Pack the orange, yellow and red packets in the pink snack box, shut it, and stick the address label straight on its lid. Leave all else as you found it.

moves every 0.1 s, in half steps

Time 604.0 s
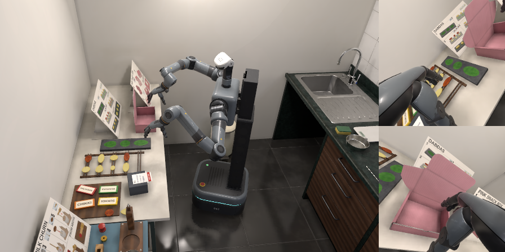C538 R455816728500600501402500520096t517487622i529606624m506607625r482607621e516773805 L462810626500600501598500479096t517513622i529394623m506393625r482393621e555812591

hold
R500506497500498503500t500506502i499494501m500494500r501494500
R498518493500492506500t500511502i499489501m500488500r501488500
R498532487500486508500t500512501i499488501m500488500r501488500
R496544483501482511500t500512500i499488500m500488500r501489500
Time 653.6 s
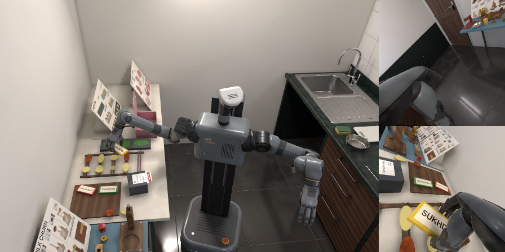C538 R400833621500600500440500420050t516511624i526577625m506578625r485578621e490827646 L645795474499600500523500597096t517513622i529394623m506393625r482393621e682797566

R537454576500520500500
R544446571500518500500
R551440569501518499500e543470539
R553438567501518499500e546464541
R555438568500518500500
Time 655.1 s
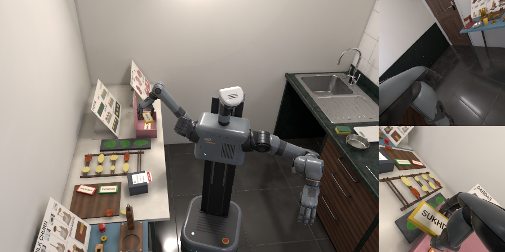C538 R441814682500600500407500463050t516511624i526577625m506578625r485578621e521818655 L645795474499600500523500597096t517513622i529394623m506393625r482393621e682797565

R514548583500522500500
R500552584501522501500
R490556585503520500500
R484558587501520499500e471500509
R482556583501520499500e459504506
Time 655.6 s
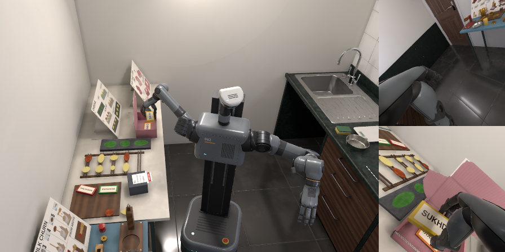C538 R441828705500600500402500482050t516511624i526577625m506578625r485578621e519818656 L645795474499600500523500597096t517513622i529394623m506393625r482393621e682797565

R484544566503516500500e465502506
R488530546501512501500e472502502
R494516522501506501500e482504500
hold
R497498500
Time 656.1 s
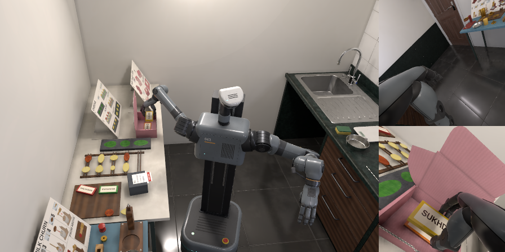C538 R438836716500600500400500491050t516511624i526577625m506578625r485578621e513818656 L645795474499600500523500597096t517513622i529394623m506393625r482393621e682797565

hold
R497502500
R489516501
R480534498
R477550498
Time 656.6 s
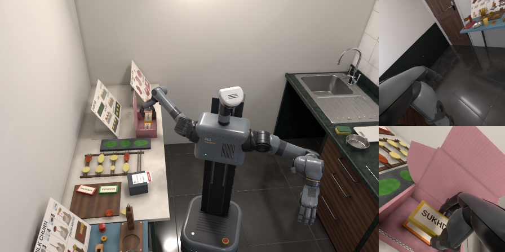C538 R437838716500600500400500491050t516511624i526577625m506578625r485578621e511819656 L645795474499600500523500597096t517513622i529394623m506393625r482393621e682797565

R482562500
R492566500
R499564501
R501552499
R501538499
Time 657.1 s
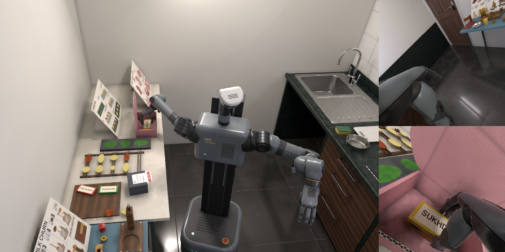C538 R433856716500600500400500491050t516511624i526577625m506578625r485578621e510823653 L645795474499600500523500597096t517513622i529394623m506393625r482393621e682797565

R500518500
R500506500
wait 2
Rt500512499i500492499m500496499r500499500
Rt500504500i500497500m500499500
Rt500499500i500501500m500501500r500501500
Rt500499500
Rt500499500i500502500m500502500r500503500
Rt500498500i500502500m500503500r500503500
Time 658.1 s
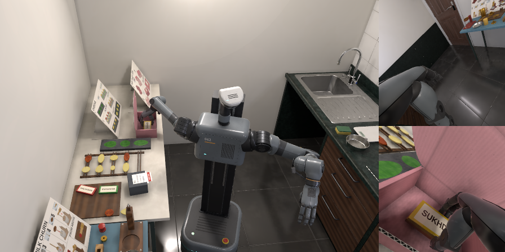C538 R433858716500600500400500491054t516509624i526579625m506579625r484580621e510823652 L645795474499600500523500597096t517513622i529394623m506393625r482393621e682797565

Rt500495500i501507500m500507500r499507500
Rt501492500i501511500m500510500r499510500
Rt501495500
Rt500499500
Rt500501500
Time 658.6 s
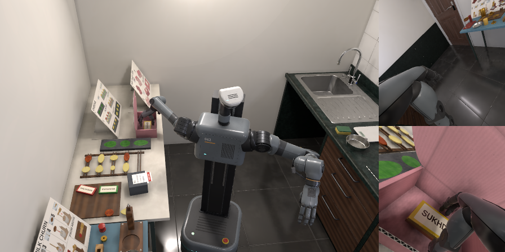C538 R433858716500600500400500491071t517502624i527590625m506589625r484590621e510823652 L645795474499600500523500597096t517513622i529394623m506393625r482393621e682797565

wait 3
R500498500
R501482499
R503460500e499496504
R503438500
R504420496
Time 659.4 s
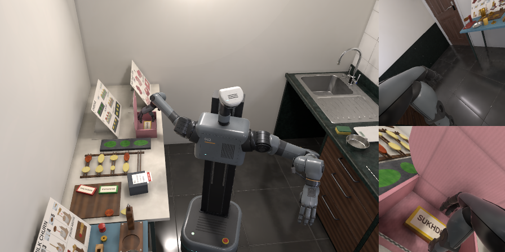C538 R434848716500600501400500491071t517503624i528590625m506590625r483591621e510822653 L645795474499600500523500597096t517513622i529394623m506393625r482393621e682797565

R509416487500496500500
R513422471500494500500
R517430454500492500500
R521436438499488499500
R524442425499484499500e520510486
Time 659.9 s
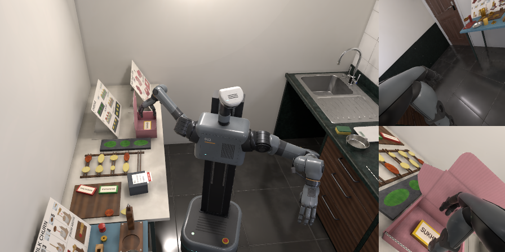C538 R439828704500600501401500483071t517503624i528590625m506590625r483591621e515820654 L645795474499600500523500597096t517513622i529394623m506393625r482393621e682797565

R527444416497484500500
R525448412497484500500
R522450412499482499500
R511456413499482499500
R500462414497482500500
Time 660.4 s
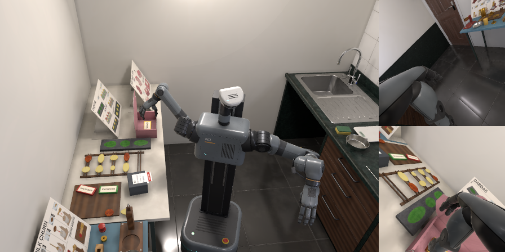C538 R444816683500600502405500469071t517503624i528590625m506590625r483591621e521823651 L645795474499600500523500597096t517513622i529394623m506393625r482393621e682797565

R487474416496482499500
R476480419499482499500
R462488420499480499500e491494510
R452496419497480500500e484492512
R442502421497482500500
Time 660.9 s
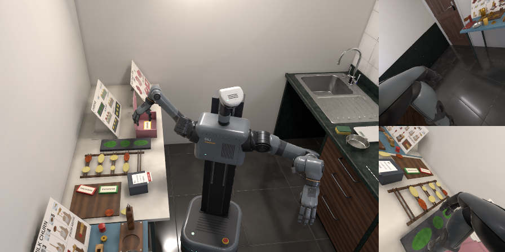C538 R436811658500600501413501451071t517503624i528590625m506590625r483591621e518822652 L645795474499600500523500597096t517513622i529394623m506393625r482393621e682797565

R431508422499482501500
R425512422500482500500
R426514423500482500500
R426512423499482501500
R428510422499482501500e448484513
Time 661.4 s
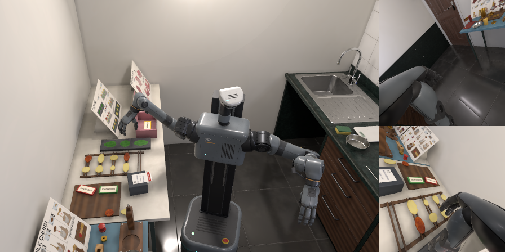C538 R416814636501600500422501437071t517503624i528590625m506590625r483591621e502823653 L645795474499600500523500597096t517513622i529394623m506393625r482393621e682797565

R426512423499482501500e447478514
R428514425501482501500
R426512423500482503500
R425512422499482501500
R428514422499482501500
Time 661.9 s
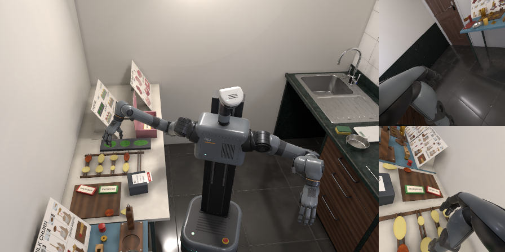C538 R397817615501600501435501424071t517503624i528590625m506590625r483591621e484818653 L645795474499600500523500597096t517513622i529394623m506393625r482393621e682797565

R431516422499482501500
R432520423500482503500
R436524421500482503500
R440530420499482501500
R443534420499482501500
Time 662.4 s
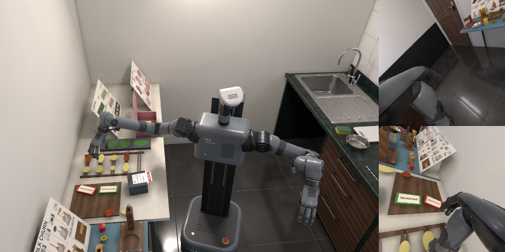C538 R380824593501600501449501414071t517503624i528590625m506590625r483591621e465815644 L645795474499600500523500597096t517513622i529394623m506393625r482393621e682797565

R449540419499480501500
R453544418499480501500
R456550417500482503500
R459554417500482503500
R460554419499482501500
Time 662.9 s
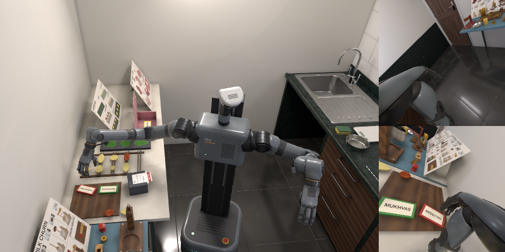C538 R368837570501600501466501406071t517503624i528590625m506590625r483591621e452812631 L645795474499600500523500597096t517513622i529394623m506393625r482393621e682797565

R462552420499482501500
R470542435499486501500
R478530453499490501500
R489516477
hold
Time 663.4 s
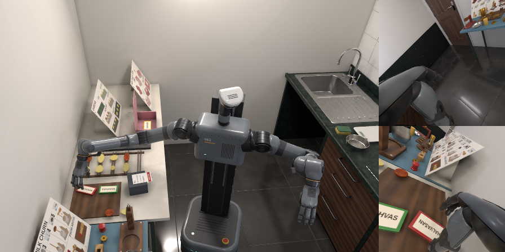C538 R362845557501600501475501403071t517503624i528590625m506590625r483591621e444810617 L645795474499600500523500597096t517513622i529394623m506393625r482393621e682797565

R500500500
R500500500499500501500
hold
R501510499
R500520497
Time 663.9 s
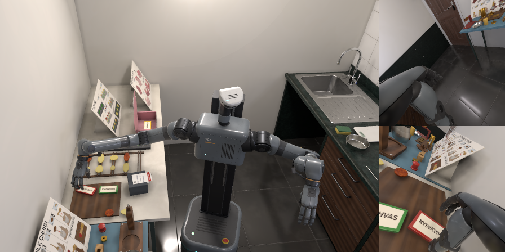C538 R362847557500600501475501403071t517503624i528590625m506590625r483591621e444810618 L645795474499600500523500597096t517513622i529394623m506393625r482393621e682797565

R500534497
R500544494
R501550493499500501500
R501548496
R503538497
